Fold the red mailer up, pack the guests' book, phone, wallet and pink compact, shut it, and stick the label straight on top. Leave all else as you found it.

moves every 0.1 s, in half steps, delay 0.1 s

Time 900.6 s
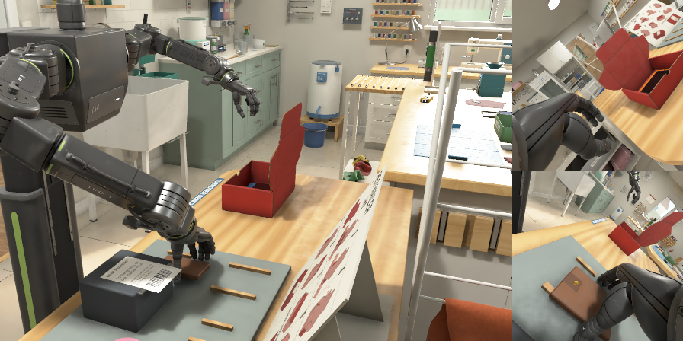C520 R468624453500600500528500596081t513492604i517587605m503587605r489587602l477586587e402542425 L494586627523595482421530554028t512481604i520440605m505440605r492467556l482468550e401533680

Rt500502500i500498500m500497500r500497500l500501499
Rt500508500i500492500m500491500r500492500l500497502
Rt500511501i500488500m500488500r500488500l500495503
Rt500508501i500490500m500495500r500490500
Rt500498500i500499501m501500500r500495500l500494503
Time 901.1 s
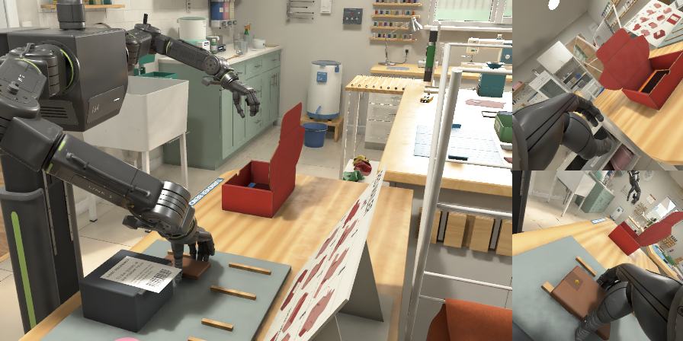C520 R468624453500600500528500596067t513498606i517578605m503578605r489578602l477583589e402542425 L494586627523595481421530554028t512481604i520440605m505440605r492467556l482468550e401533680

Rt499505501i500497501m500499500r500499500l500494502
Rt500515502i500493501m500497500r500497500
Rt500519502i500491500m500495500
Rt501519502i500489500m500494500r501496500l500499501
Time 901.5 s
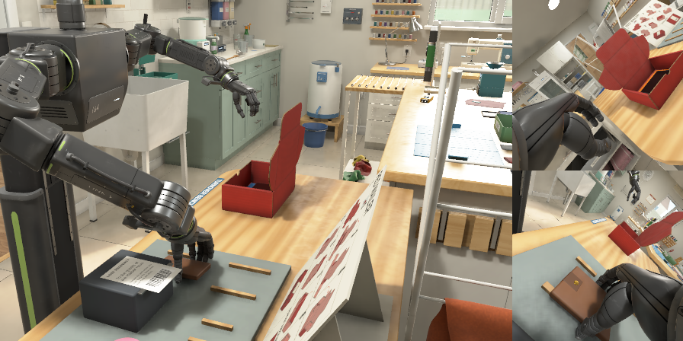C520 R468624453500600500528500596065t513499606i517576606m503577605r489576602l477576591e402542425 L494586627523595481421530554028t512481604i520440605m505440605r492467556l482468550e401533680

Rt500518501l500498501
Ri500489500
hold
Ri500489500r500496500
hold
R499496502
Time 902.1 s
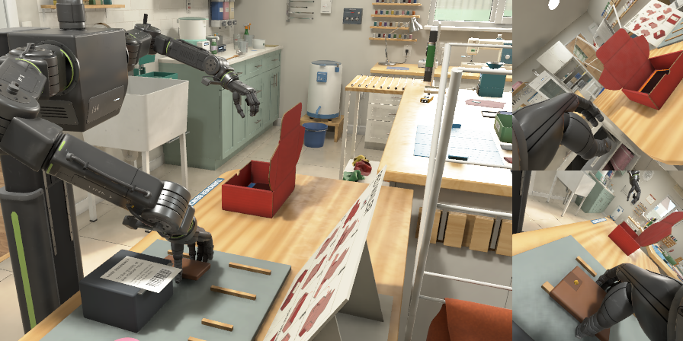C520 R468624453500600500528500596064t513499606i518576606m503576605r489576602l477574592e402542425 L494586627523595482421530554028t512481604i520440605m505440605r492467556l482468550e401533680

R499480502
R499460502
R499430504
R504410515
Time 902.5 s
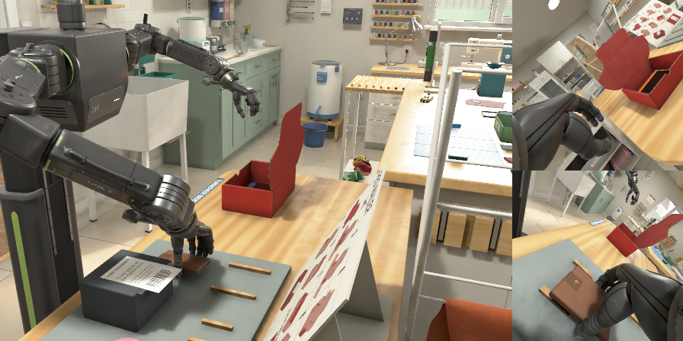C520 R468620453500600500528500596064t513499606i518576606m503576605r489576602l477574592e401541424 L494586627523595482421530554028t512481604i520440605m505440605r492467556l482468550e401533680

R517424555e506474499
R530452594e537480507
R541476623500502500500e561482518
R543486629e576484525
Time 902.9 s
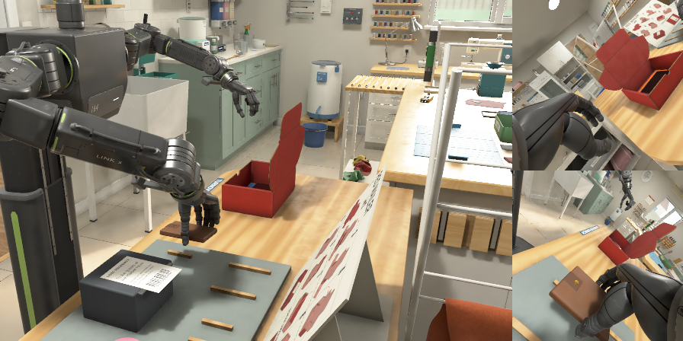C520 R472608464500600500528500596064t513499606i518576606m503576605r489576602l477574592e401536424 L493586627523595482421530554028t512481604i520440605m505440605r492467556l482468550e401533680

R544488632e588484533
R542488631501502498500t498518501r500496500e590482540
R541488633e593478549
R541488633501502498500 Le503500500
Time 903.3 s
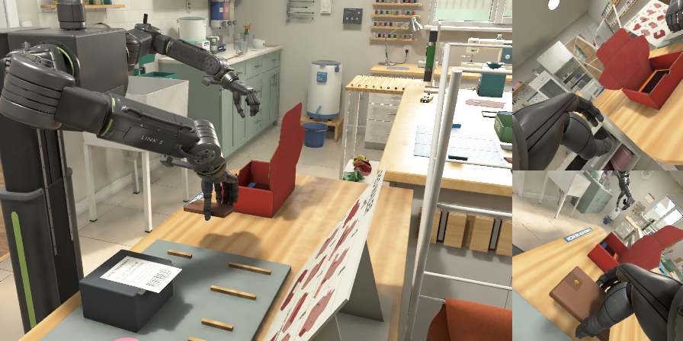C520 R480606488500600499530501595064t513499606i518575606m503576605r489576602l477574592e415533430 L494586627523595482421530554028t512481604i520440605m505440605r492467556l482468550e401533680

R542490634e595484566
R544488632501504498500e594482578
R542492634e588488583
R542488631e584486592
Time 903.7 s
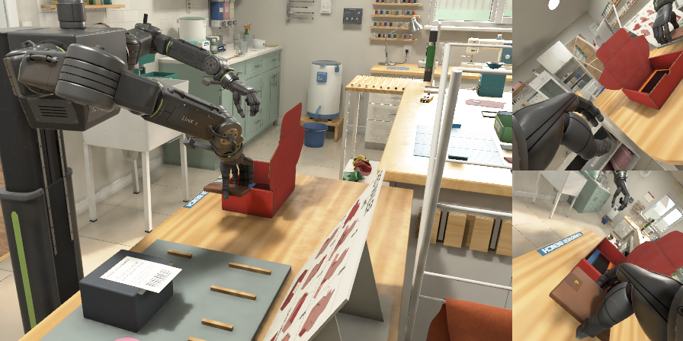C520 R488604512500600499531501595064t512499606i518575606m503576605r489576602l477574592e433529441 L494586627523595482421530554028t512481604i520440605m505440605r492467556l482468550e401532680

R542488631501502498500e579486601
R542488631e573490609
R542490628501502498500e563498609
R539490621e551502605
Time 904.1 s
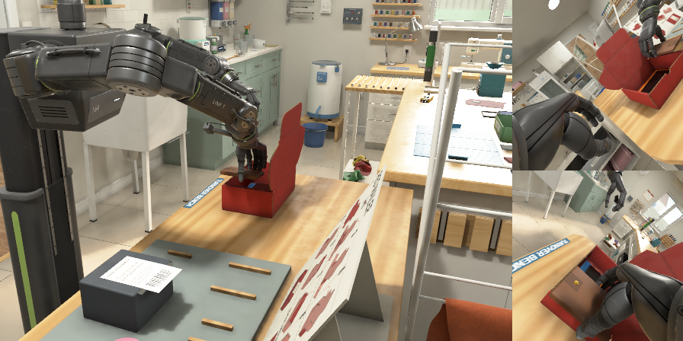C520 R497602536499600499532501595064t512499606i518575606m503576605r489576602l477574592e447526459 L494586627523595482421530554028t512481604i520440605m505440605r492467556l482468550e401533680

R532492601501502498500t500518501
R524492578
R514494545
R506496519
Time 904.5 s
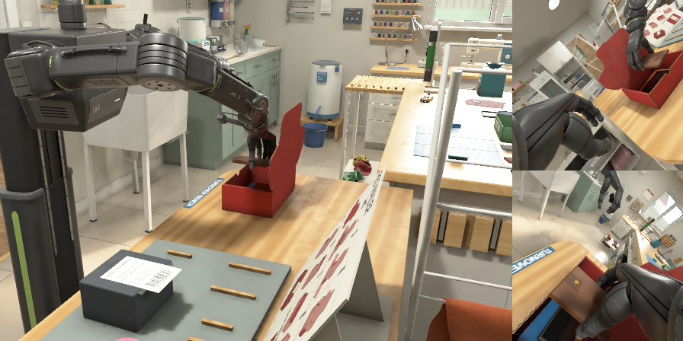C520 R502601554499600499533501594064t512499606i518575606m503576605r489576602l477574592e455527476 L494586627523595481421530554028t512481604i520440605m505440605r492467556l482468550e401533680

R500498503503502500500
R498498499
hold
R500502497
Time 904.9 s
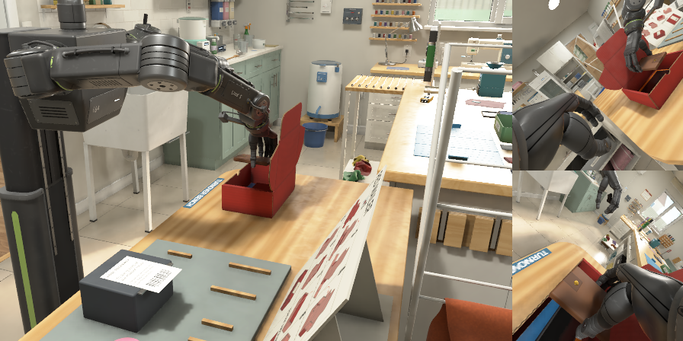C520 R503601555499600500534500594064t512499606i518575606m503576605r489576602l477574592e456527478 L494586627523595481421530554028t512481604i520440605m505440605r492467556l482468550e401533680

R510522493
R524546488
R524566488
R514574491e505558516
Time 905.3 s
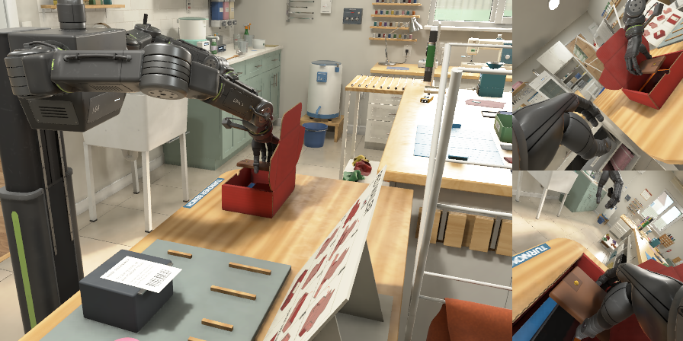C520 R506606554499600500534500594064t512499606i518575606m503576605r489576602l477574592e456531478 L494586627523595481421530554028t512481604i520440605m505440605r492467556l482468550e401533680

R504568495500500497500t501518501e506544519
R498558499
R497544498
R497532498
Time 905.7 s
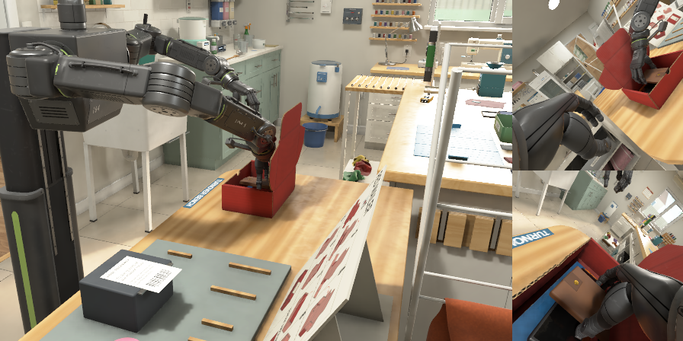C520 R507619553500600500534500594064t513499606i518575606m503576605r489576602l477574592e457542481 L494586627523595481421530554028t512481604i520440605m505440605r492467556l482468550e401533680

R497518498
R498508499t500513501i499492500m500496499
Rt500504501i500497500m500499500r500499500
Rt500499500i500501500m500501500r500501500l500501500
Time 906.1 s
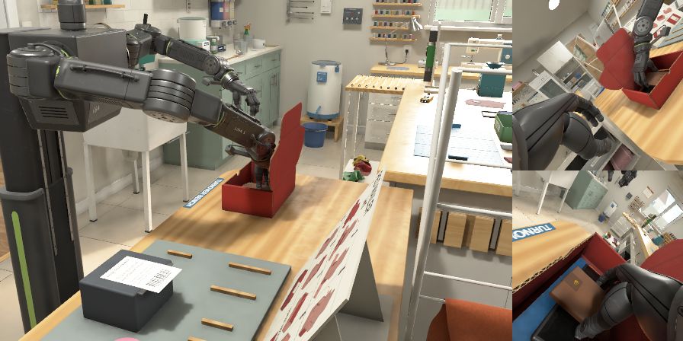C520 R507622553500600500534500594064t513498605i517575606m503576605r489575602l477574592e457544482 L494586627523595481421530554028t512481604i520440605m505440605r492467556l482468550e401533680

Ri500502500m500502500r500502500
Rt500499500i500502500m500502500r500503500l500502499
Ri500502500m500502500l500502499
Rm500502500
Ri500504500m500504500r500504500l500505498
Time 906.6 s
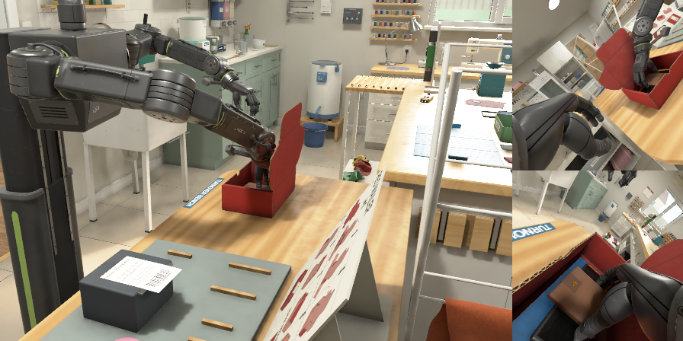C520 R507622553500600500534500594070t513496605i517578606m503578605r489578602l477574592e457544482 L494586627523595481421530554028t512481604i520440605m505440605r492467556l482468550e401533680

R496496499t500499500i500504500m500505500r500506500l500508497
R497484498t499500500i500504500m500504500
R497468498t499500500l499506497
R498446499l499504498
